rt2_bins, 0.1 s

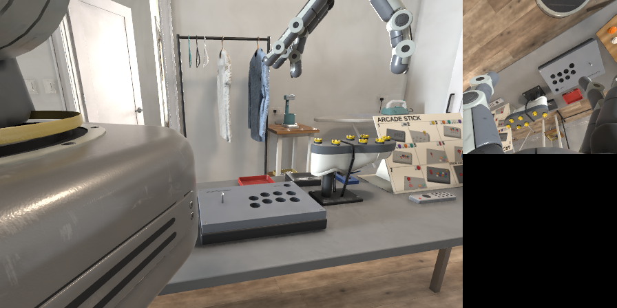R 480 -196 417, 0 0 -100, 1 100 0, 137, tips 0 -82 177, 30 123 159, 0 79 179, -30 123 159. Base. Camera 10 -178 377, 89 37 -27, 38 -93 -2

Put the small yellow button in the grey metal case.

0 129 136 123 128 128 125 51 128 129 128 128 128 128 128 124 128 128 128 128 128 128 128
